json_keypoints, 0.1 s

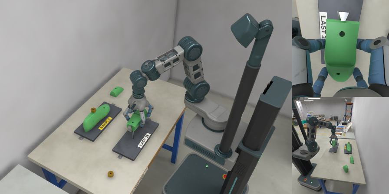R 398 274 126, 0 -1 -100, 85 -52 1, 91, tips 0 -52 157, 51 0 157, 0 58 157, -57 0 158. Base. Camera -226 1066 1149, 45 -61 -66, -80 -61 2
{"arm": {"points": [398.0, 275.2, 245.6, 351.3, 302.3, 125.0, 445.7, 244.9, 126.2], "thumb": [0.0, -51.6, 157.0], "index": [51.4, 0.0, 157.3], "middle": [0.0, 58.0, 157.5], "ring": [-56.8, 0.0, 157.6]}, "base": [0.0, 0.0, 0.000]}

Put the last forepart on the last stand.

{"arm": {"points": [398.0, 275.0, 241.5, 357.5, 298.7, 121.0, 439.6, 248.8, 121.9], "thumb": [0.0, -31.0, 152.5], "index": [20.4, 1.0, 148.3], "middle": [1.0, 25.0, 149.5], "ring": [-24.9, 1.0, 149.7]}}
